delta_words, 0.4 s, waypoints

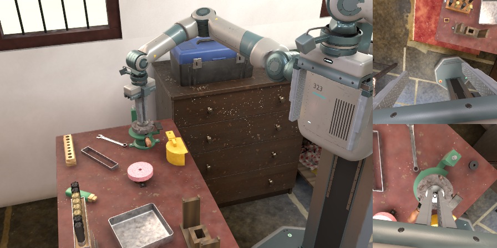R -192 844 1418, 0 100 0, 69 0 72, 11. L 269 426 672, 0 100 0, -61 0 79, 128. Base. Camera 972, -1 52 85, 100 1 0

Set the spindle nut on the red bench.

R up 2 ccw 62 close 11 L right 0 tipaway 0 B500500500
